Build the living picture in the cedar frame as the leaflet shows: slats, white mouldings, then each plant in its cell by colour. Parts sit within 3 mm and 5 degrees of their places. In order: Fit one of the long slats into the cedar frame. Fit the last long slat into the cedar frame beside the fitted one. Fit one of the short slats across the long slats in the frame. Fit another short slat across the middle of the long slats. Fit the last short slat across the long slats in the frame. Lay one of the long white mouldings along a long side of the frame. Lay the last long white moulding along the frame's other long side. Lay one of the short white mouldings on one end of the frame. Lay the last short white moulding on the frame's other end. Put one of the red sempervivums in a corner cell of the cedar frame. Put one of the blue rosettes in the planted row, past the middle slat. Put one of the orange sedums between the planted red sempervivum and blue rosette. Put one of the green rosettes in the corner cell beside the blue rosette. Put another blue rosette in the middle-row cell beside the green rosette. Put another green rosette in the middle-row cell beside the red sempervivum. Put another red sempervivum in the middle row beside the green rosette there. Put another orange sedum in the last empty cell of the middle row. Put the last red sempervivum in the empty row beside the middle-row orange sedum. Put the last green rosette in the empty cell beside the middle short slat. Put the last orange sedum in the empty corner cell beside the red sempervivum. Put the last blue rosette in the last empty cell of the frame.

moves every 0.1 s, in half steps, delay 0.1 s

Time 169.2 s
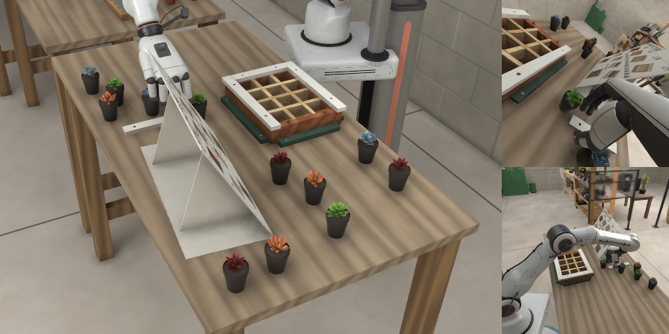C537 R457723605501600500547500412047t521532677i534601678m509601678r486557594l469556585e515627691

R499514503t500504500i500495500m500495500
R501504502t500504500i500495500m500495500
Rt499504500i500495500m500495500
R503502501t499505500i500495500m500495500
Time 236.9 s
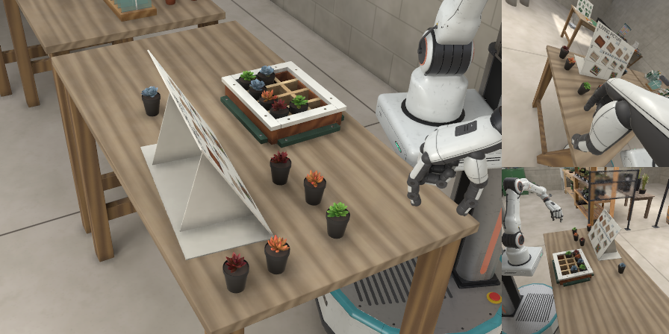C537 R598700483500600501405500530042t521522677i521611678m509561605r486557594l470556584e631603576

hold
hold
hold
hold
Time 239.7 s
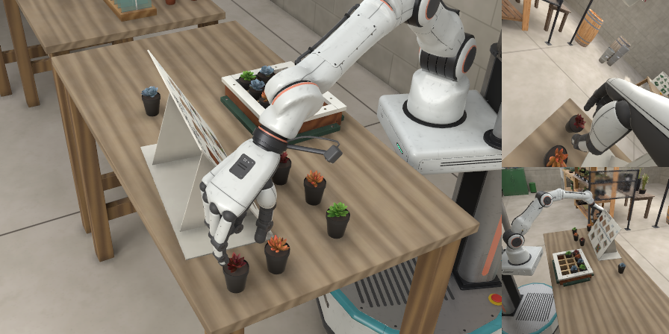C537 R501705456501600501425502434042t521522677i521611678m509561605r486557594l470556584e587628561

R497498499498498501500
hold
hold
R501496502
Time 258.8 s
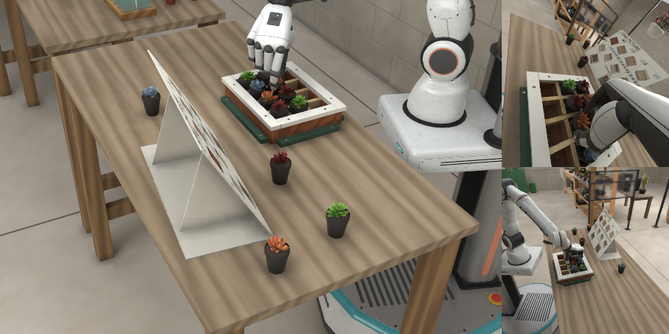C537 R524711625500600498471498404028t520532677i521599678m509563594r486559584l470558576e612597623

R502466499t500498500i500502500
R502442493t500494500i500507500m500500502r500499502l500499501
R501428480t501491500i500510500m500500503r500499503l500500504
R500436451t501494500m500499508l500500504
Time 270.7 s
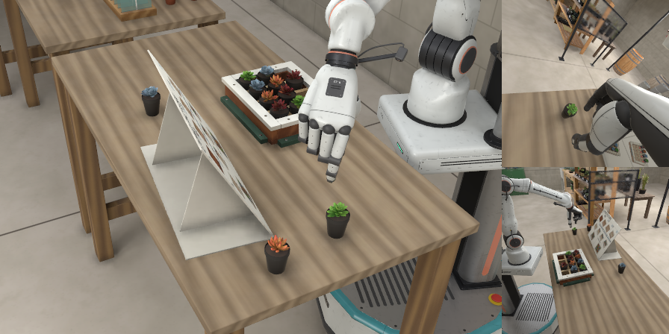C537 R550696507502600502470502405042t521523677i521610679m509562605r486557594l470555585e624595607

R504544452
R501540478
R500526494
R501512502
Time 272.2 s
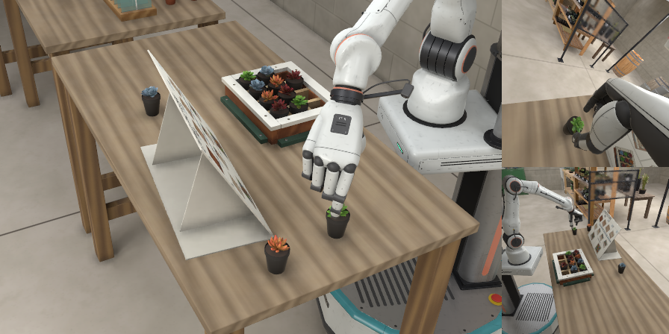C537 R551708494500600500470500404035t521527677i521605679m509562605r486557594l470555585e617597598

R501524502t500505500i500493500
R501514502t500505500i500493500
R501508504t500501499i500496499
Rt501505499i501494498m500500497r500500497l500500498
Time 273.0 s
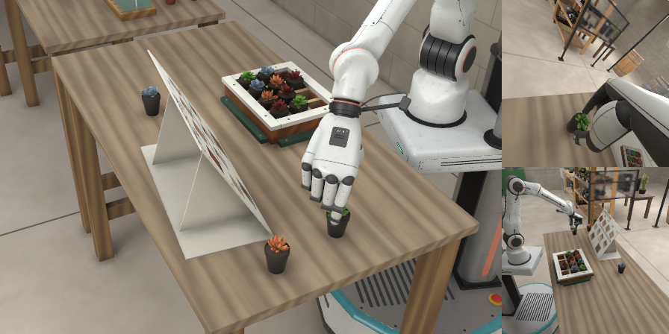C537 R551715494500600500470500404026t521532677i522597678m509562601r486557590l470555581e615598595

R501496502i501494499r500501496l500501497
R501484502m500501497l500501497
R500466506r499501498
R501448521m500501498r499502498
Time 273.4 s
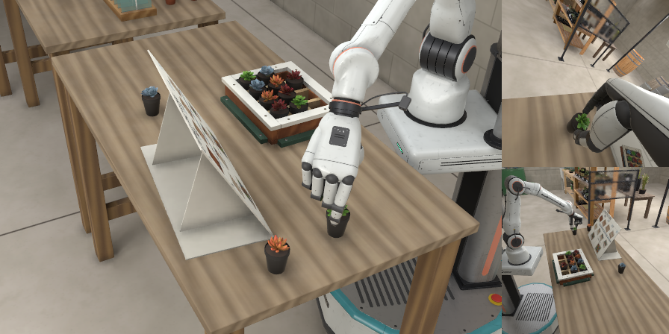C537 R551714494500600500470500405026t521532676i521597678m509562596r486558586l470557577e615598596

R499438539
R498444566
R496458591
R497468603
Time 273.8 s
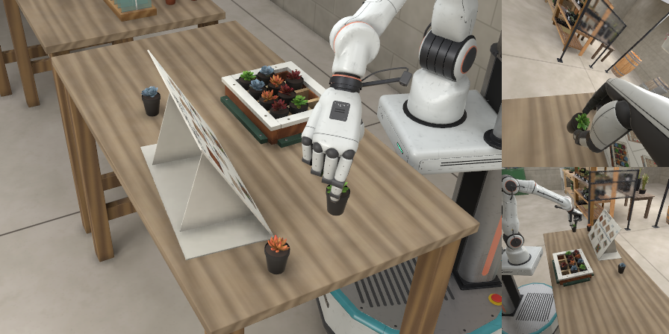C537 R551702502500600499470499405027t521532676i522597678m509563594r486559584l470557576e622596604

R497472603
R497474605
R495474606
R495474606
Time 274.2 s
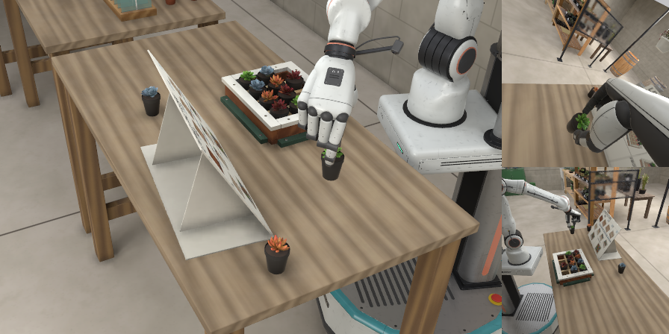C537 R550696524500600498470498405027t521532676i522597678m509563594r486559584l470557576e633595615

R497476603
R495476606
R495474606
R495474606
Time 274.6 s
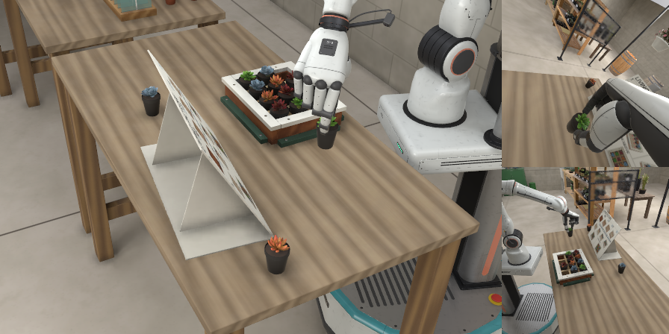C537 R548690546499600497470497405027t521532676i522597678m509563594r486559584l470557576e644596619

R495476606
R495476604
R495476604
R495476606
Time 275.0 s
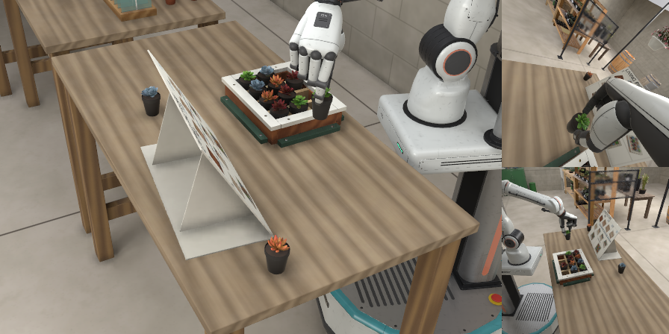C537 R547685568499600497470497405027t521532676i522597678m509563594r486559584l470557576e652597617

R495476604
R495480606
R495488606
R495504606
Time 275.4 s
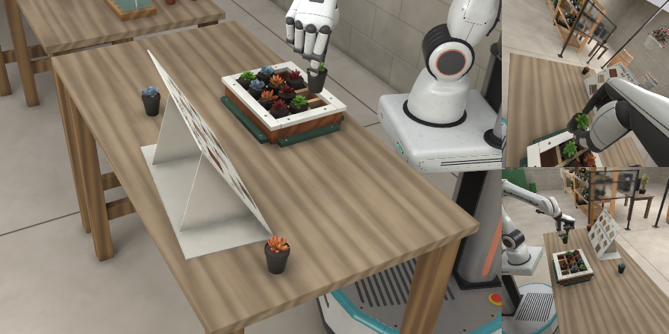C537 R546680590499600497470497405027t521532676i522597678m509563594r486559584l470557576e652597611

R494522602
R496546589
R495564576
R497570550
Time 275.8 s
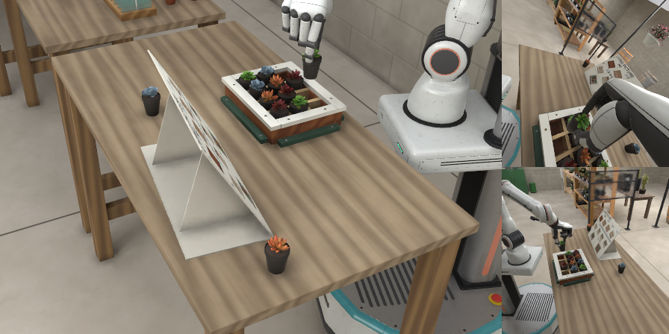C537 R544684611499600497470497405027t521532676i522597678m509563594r486559584l470557576e643595610

R499564528
R500544513t501505499
R499526504
R500510500
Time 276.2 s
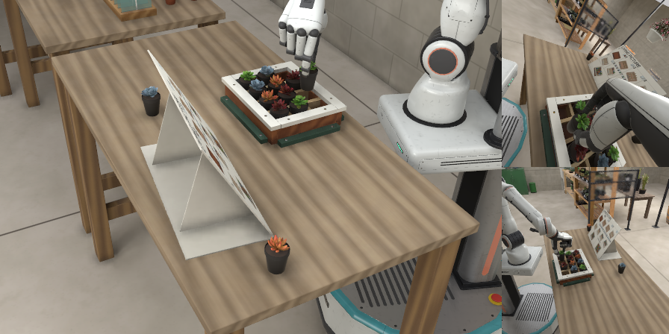C537 R544697619500600498470498405027t521532676i522597678m509563594r486559584l470557576e635595613

hold
hold
R500512500
R498526501
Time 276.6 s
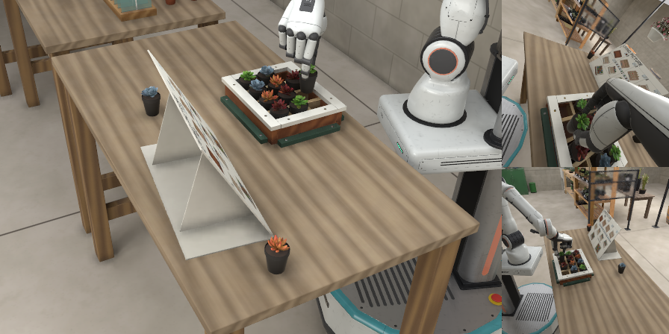C537 R544699619500600498470498405027t522532676i522597678m509563594r486559584l470557576e635595613

R498536501
R500540500
R502538499
R502530499
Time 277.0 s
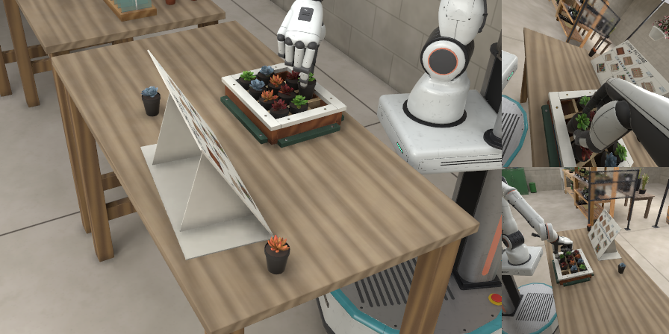C537 R543706619500600498470498405027t522532676i522597678m509563594r486559584l470557576e631595614

R500518500
R500512500
hold
hold
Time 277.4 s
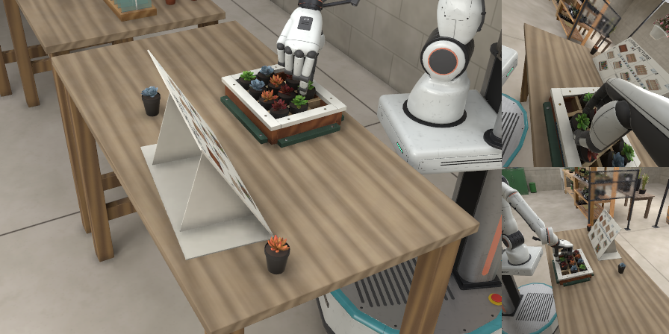C537 R543711619500600498470498405027t522532676i522597678m509563594r486559584l470557576e629595616

Rt500504500i500496500
R501498502t500501500i500499500
R501496502t500499500i500501500
R500494500t500499500
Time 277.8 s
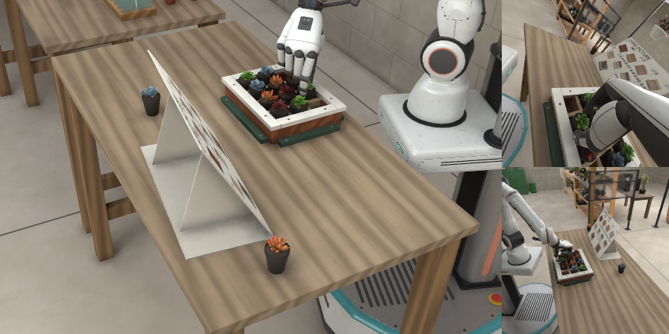C537 R543711619500600498470498405028t522531677i521598678m509563594r486559584l470557576e629595615

R502482499t500498500i500502500
R502466499t500498500i500502500
R502444493t500494500i500507500m500500502r500499502l500500501
R500430481t500492500i500510500m500499506r500498504l501498503
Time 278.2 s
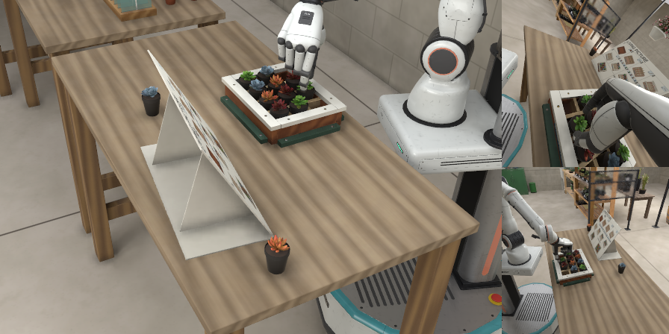C537 R544706618500600499470498405031t521529676i521600678m509563594r486559584l470557576e631595614

R500434451t500495500m499499508r500499507l501497504
R501450421m499499508r500499506l501498504
R500470400r500501504
R498486394m500500503r500500503l501500502
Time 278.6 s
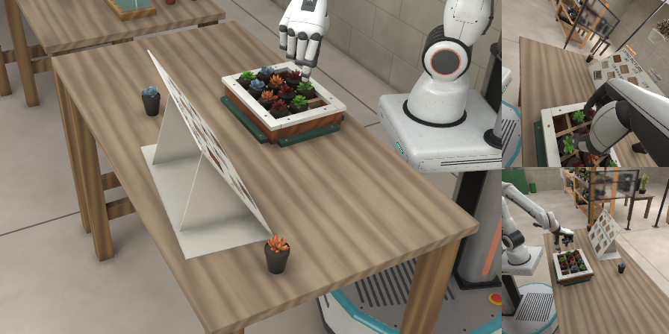C537 R544693606500600499470499405041t521523676i521610678m509561603r486557591l470555581e641595611

R496494393l500500502
R493496392l500500502
R493496392m500500501l500501502
R491494391
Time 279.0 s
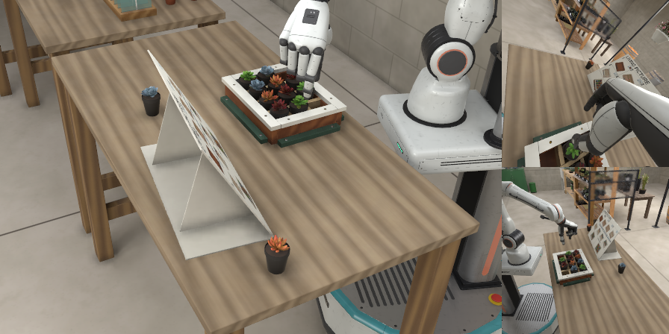C537 R543692582501600501470501404042t521523676i521610678m509562605r486557593l469555583e646596613

R489494393
R487496394
R487494392
R484496391
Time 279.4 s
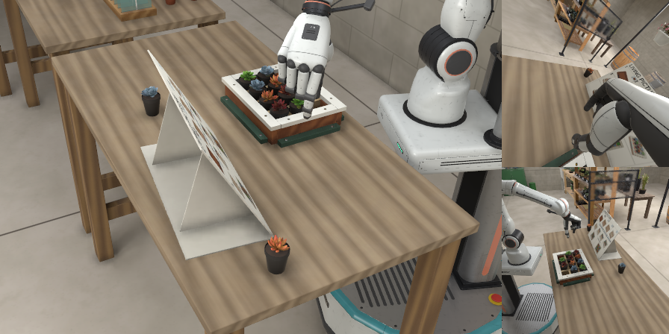C537 R541691559501600501471501404041t521523676i521610678m509561605r486557593l470555584e642595616

R483496393
R481494394
R479494395
R477496394
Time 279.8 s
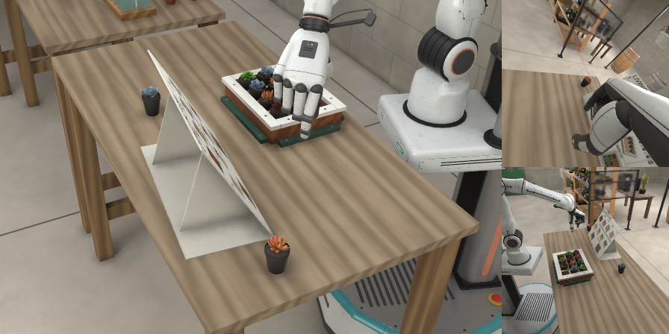C537 R538690536501600501471501404041t521523676i521610678m509561605r486557593l470555584e632595614

R477496394
R475494394
R473494395
R472496398
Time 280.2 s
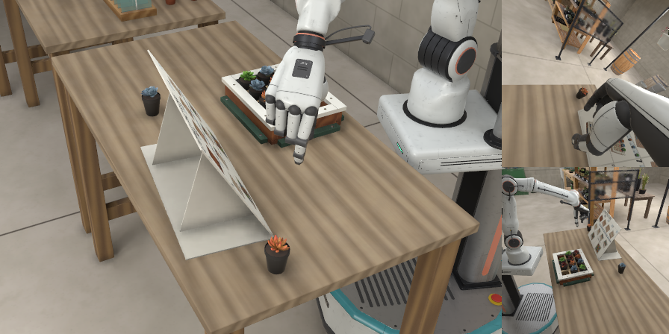C537 R533689513501600501471501404041t521523676i521610678m509561605r486557593l470555584e619596606

R469496396
R468498399
R465504398
R466514400
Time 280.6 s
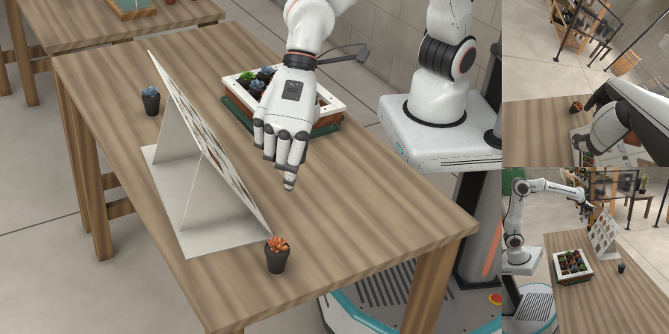C537 R527688490501600501470501404041t521523676i521610678m509561605r486557593l470555584e607601593

R467534408
R469550420
R478560444496500501500
R487560471
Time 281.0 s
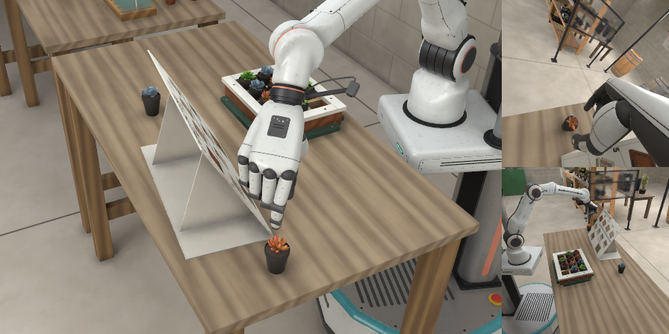C537 R520696471501600501471502404041t521523676i521610678m509561605r486557593l470555584e596610578

R494546489
R497528499
hold
hold
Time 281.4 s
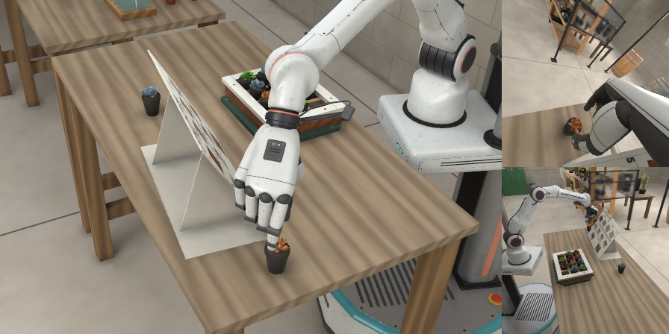C537 R519705468501600500471500404041t521523676i521610678m509561605r486557593l470555584e593614574

R501498502
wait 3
R503498503
hold
hold
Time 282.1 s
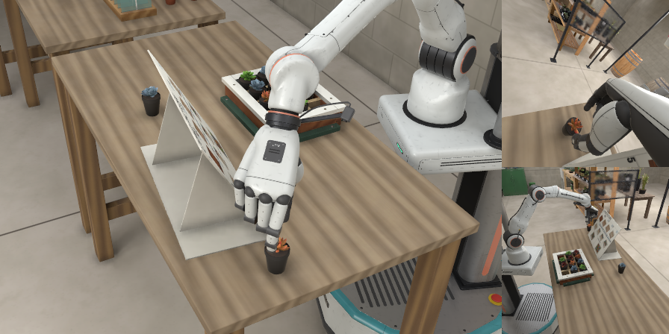C537 R519705468501600500471500404041t521523676i521610678m509561605r486557593l470555584e593614574

hold
R501514504t500506500i500494500
R501530502502500499500
R501538502i500494500
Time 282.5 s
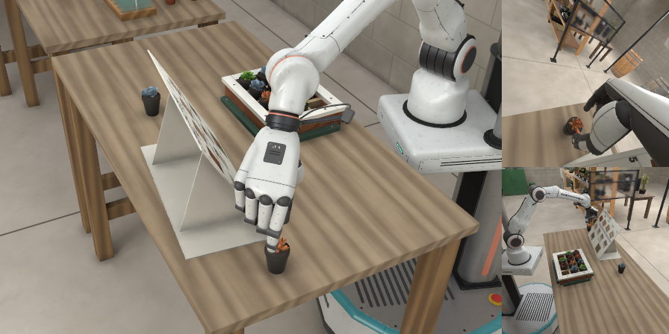C537 R519707468501600500470500404037t521526677i521607678m509561605r486557593l470555584e593614574

R501532502t500504500i500494500
R501524504t500504500i500494500
R501514502t500504500i500494499
Rt500504500i500494499
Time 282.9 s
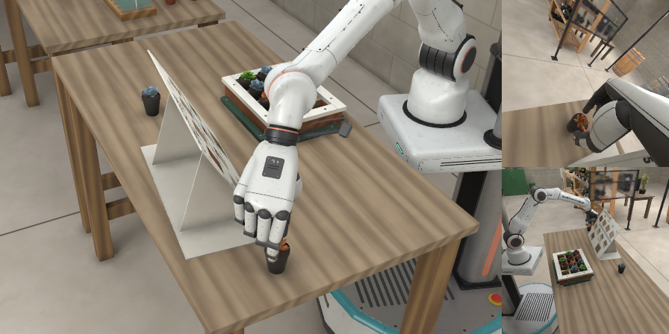C537 R519714468501600501471501404029t521531677i522600678m509561605r486557593l470555584e591616572

R503500503t500499500i499494500
Rt500502500i500498500m500500499
Rt500505499i500496499m500500496r500500496l501501497
Rm500500495l501501496
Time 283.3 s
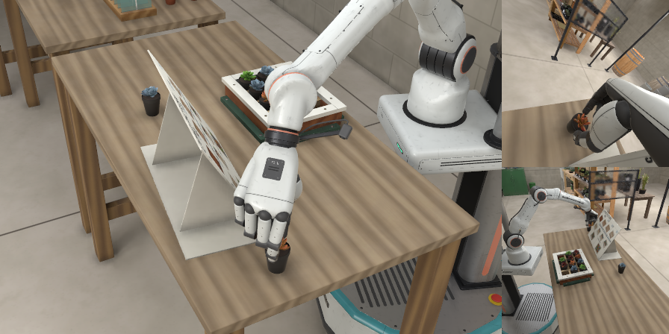C537 R519715468501600501471501404027t521531677i521598678m509561605r486557593l470555584e591616572

Rt500507499i500495499m500500495r500500496
R501496502m500500495r500500496l500501497
R501482504m500500496r500500496l500501497
R502464506i501494499m500500496r500501496l500501497
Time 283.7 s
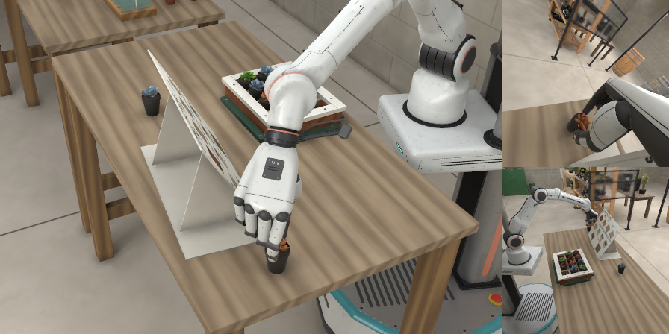C537 R519715468501600501471501404026t521533677i521598678m509562598r486557588l470557579e591616572

R501436510
R502418518m500501498r499502498l500500498
R504404535
R507400549
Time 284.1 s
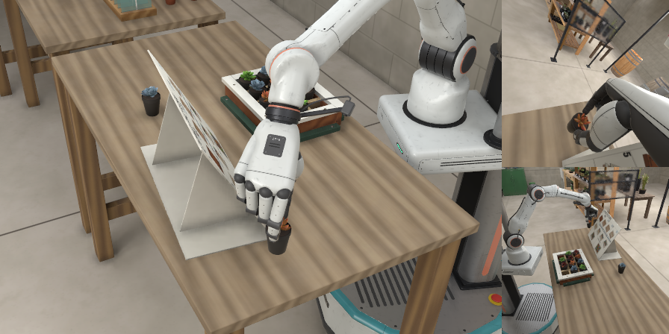C537 R519701471501600500470500404026t521533677i522598678m509562595r486559584l469558576e594613576

R507410568
R510428586
R509454603
R509474609
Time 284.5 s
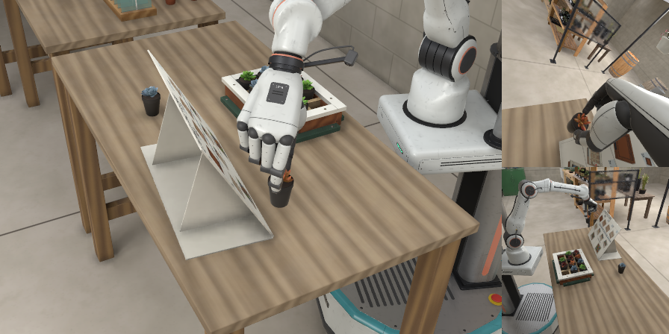C537 R520683486500600500470500405026t521533677i522598678m509562594r485559584l469557576e601605586

R512490615
R512498617
R512500615502500499500
R511500613
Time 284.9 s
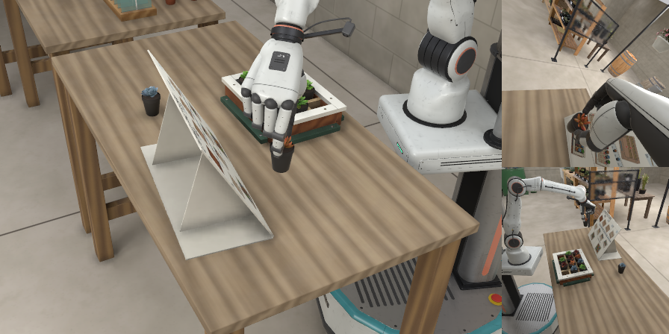C537 R522681511500600499470499405026t521533677i522598678m509562594r485559584l469557576e610598600

R512500615
R512502615
R512502617
R512500615
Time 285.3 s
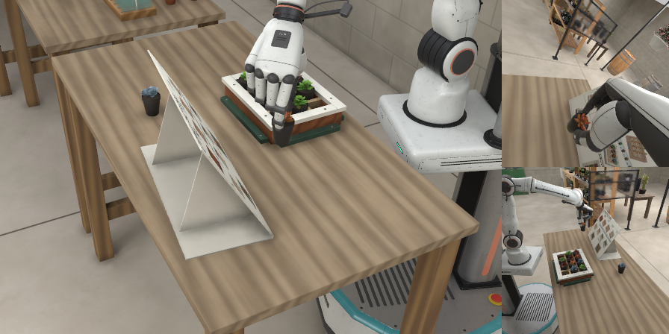C537 R523682535499600498470498405026t521533677i522598678m509562594r485559584l469557576e620596609

R510500616
R510502616
R510502616
R510500617
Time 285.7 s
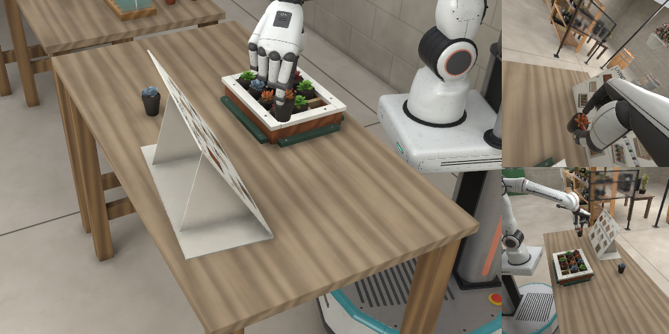C537 R525682559499600498470498405026t521533677i522598678m509562594r485559584l469557576e628595613

R512500615
R512502615
R510502616
R509502614
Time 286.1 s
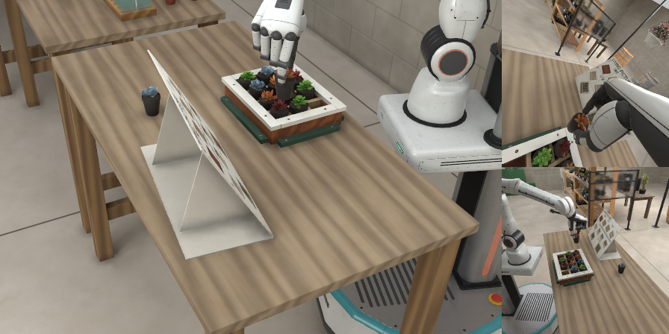C537 R526681584499600498470498405026t521533677i522598678m509562594r485559584l469557576e632595614

R511502613
R510502616
R510502616
R510502616
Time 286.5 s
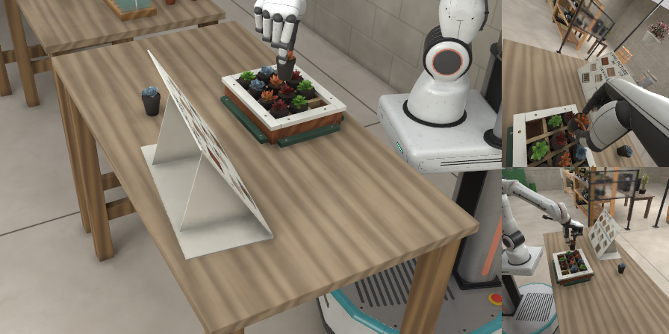C537 R528682608499600498470498405026t521533677i522598678m509562594r485559584l469557576e631595614

R511506613
R510512611
R508532605
R508552593
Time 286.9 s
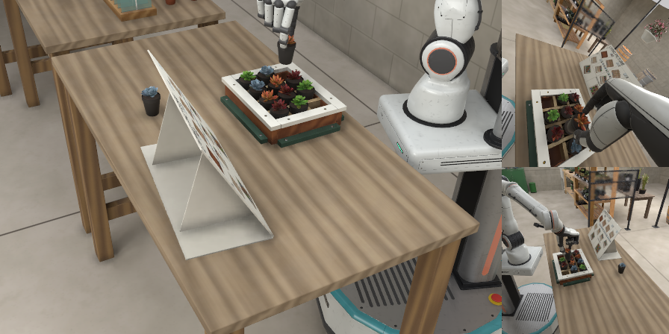C537 R530683632499600498470498405026t521533677i522598678m509562594r485559584l469557576e624595618

R505564566
R503562539
R502546516
R503526508
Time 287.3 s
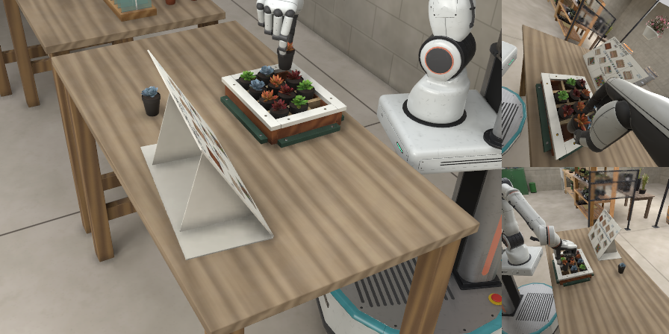C537 R530696645500600498470498405026t521533677i522598678m509562594r485559584l469557576e616597625

R503510501
hold
hold
hold
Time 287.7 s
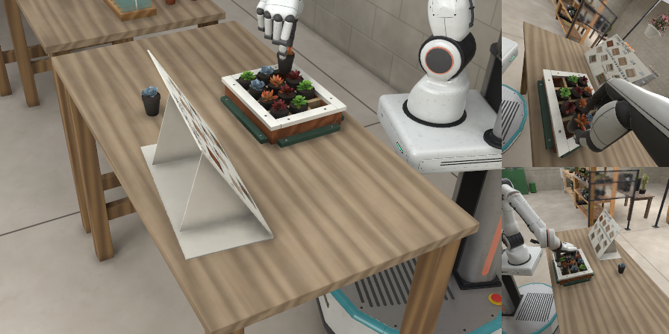C537 R530698645500600499470499405026t521533677i522598678m509562594r485559584l469557576e615597626

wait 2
R499500498
hold
R501498497
hold
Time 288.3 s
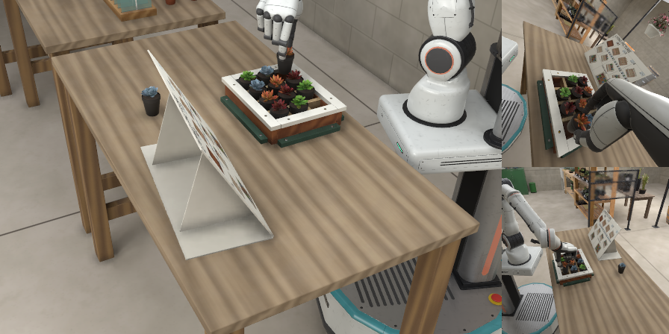C537 R530699645500600499470499405026t521533677i522598678m509562594r485559584l469557576e615597625

hold
R500512500
R500526500497500499500
R500538500
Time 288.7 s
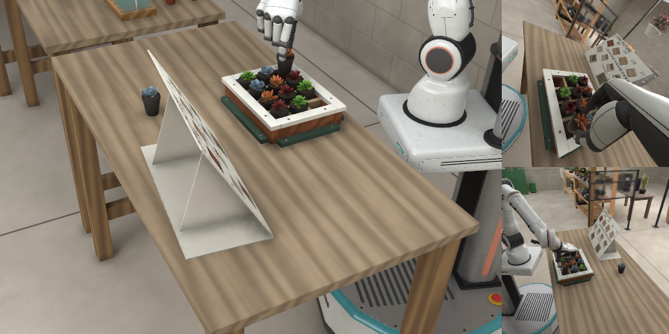C537 R530700645500600499470499405026t521533677i522598678m509562594r485559584l469557576e615597626

R500540500
R500536500
R500528500
R502520499
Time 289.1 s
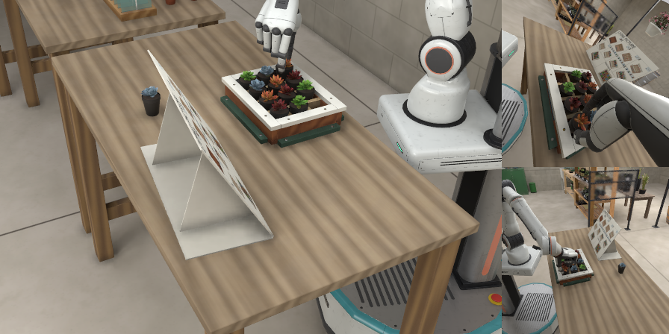C537 R530709645501600498470498405026t521533677i522598678m509562594r485559584l469557576e611598628

R502512499
hold
hold
hold
Rt501504499i500495499
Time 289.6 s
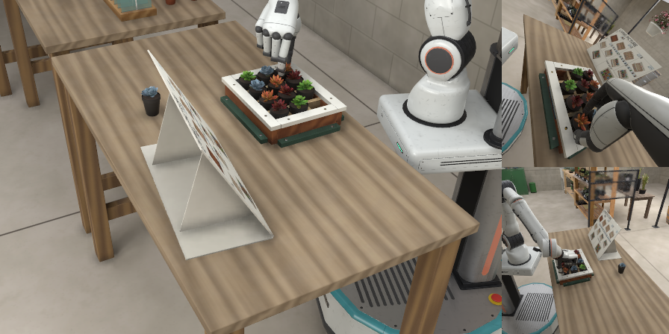C537 R530711645501600498470498405026t521533677i522598678m509562594r485559584l469557576e610599629

R502498499t500501500i500498500
R502496499t500499500i500501500
R502492499t500499500i500502500
R500480500t500498500i500502500
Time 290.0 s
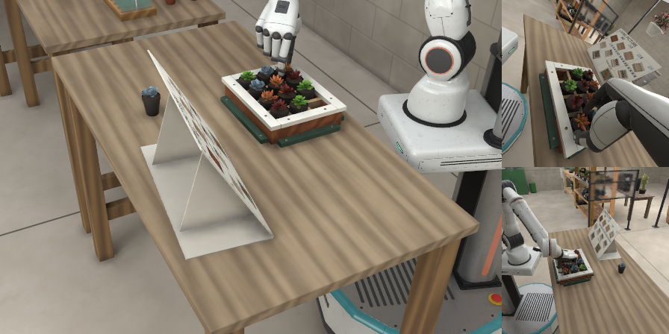C537 R530711645501600498470498405028t521531677i521599678m509562594r485559584l469557576e610598629

R500464500t500498500i500502500
R495442498500502500500t500495500i500506500m500500502r500499502l500500501
R483428493500506500500t500492500i500510500m500499506r500500503l500499502
R452434483500516500500t500494500i500508500m500499508r500500503
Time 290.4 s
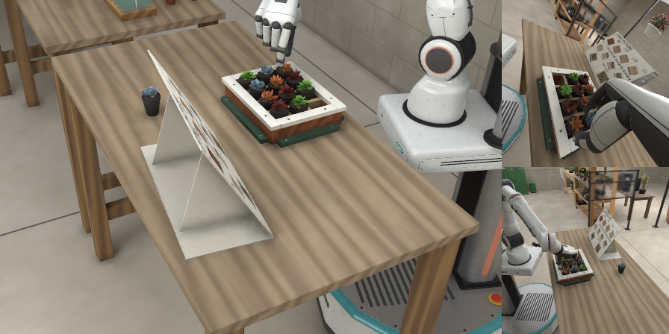C537 R529701644500600498469498405034t521528677i521604678m509562595r485559585l469557576e613598627

R422456473500526500500m500500507r500500503l500500502
R405476466500532500500m500500505r500500503l501500502
R401490466500532500500r500500503l501500502
R401498466501532502500m500500502r500500503l501500502
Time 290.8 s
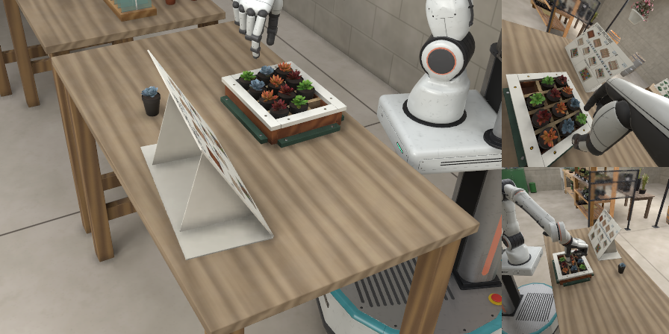C537 R512693638502600499451500413042t521523677i521610678m509562604r486559589l469557579e611598625

R403502467501534504500r500500503l500500502
R403502467499534504500l500500502
R405504466499532504500r500499502l500500502
R408504467500532506500l501500502
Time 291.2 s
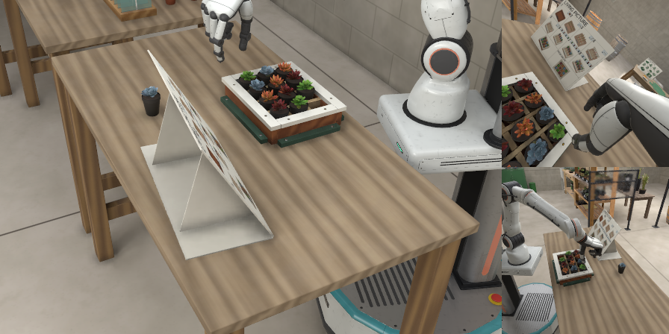C537 R491693631503600499432501427042t521523677i521610678m509562605r486559592l469557582e603600626

R409504467502532506500r500499501
R415502469502528506500r500499501l501499501
R415504471500528506500l501499501
R420504473499528504500
